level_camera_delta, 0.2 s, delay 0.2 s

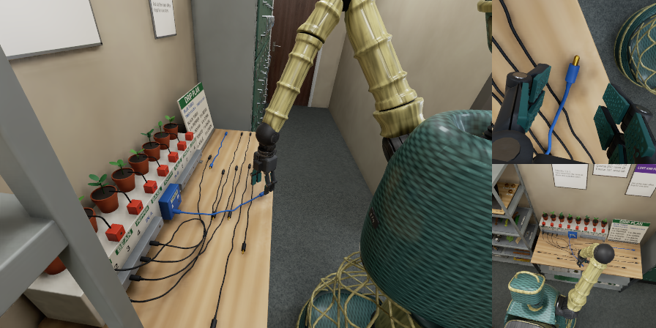R 88 582 727, -1 100 0, 65 0 -76, 64. Base. Camera 652, 2 55 83, 100 -3 0

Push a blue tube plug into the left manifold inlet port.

R496519500500500500461 B500500500
